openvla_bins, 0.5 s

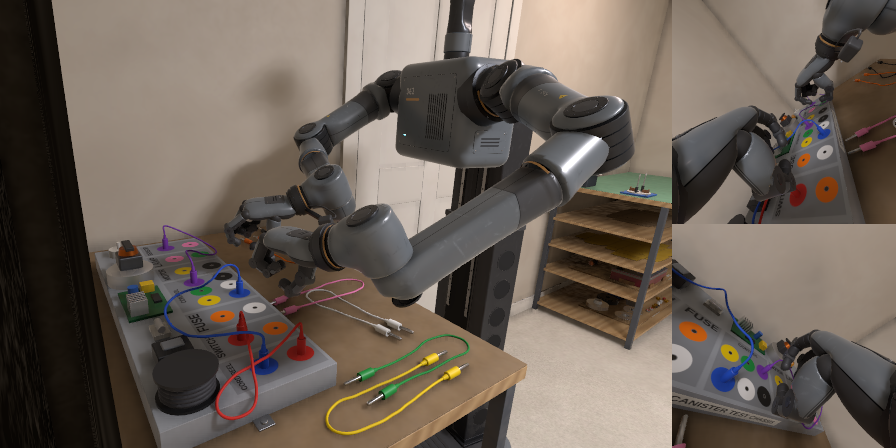R -193 46 845, -50 80 34, -85 -36 -40, 9, tips 18 28 108, 26 64 109, 6 44 75, -13 40 67. L -100 89 651, -44 74 51, 69 64 -34, 9, tips 17 -28 107, 26 -64 109, 6 -44 75, -13 -40 67. Base. Camera 408, 4 -96 -28

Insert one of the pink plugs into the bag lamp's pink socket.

152 130 129 92 191 124 25 128 128 128 128 128 128 128 128 128 128 128 128 128 128 128 128 128 128 26 128 128 128 128 128 128 128 128 128 128 128 128 128 128 128
